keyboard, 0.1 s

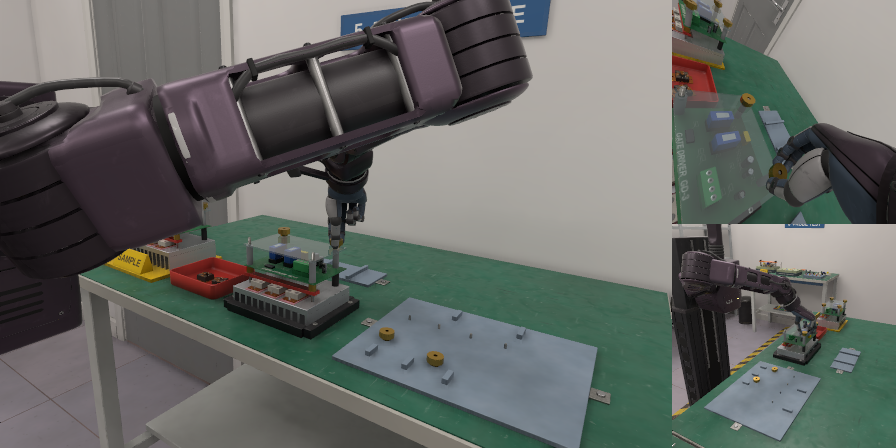R 6 201 705, -1 100 0, 3 0 100, 13, tips 15 25 104, 21 51 105, 5 51 104, -8 34 50, -17 34 45. Base. Camera 324, 1 24 97, 100 -2 0

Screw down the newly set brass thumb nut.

> e6 x13 little -1 0 -2
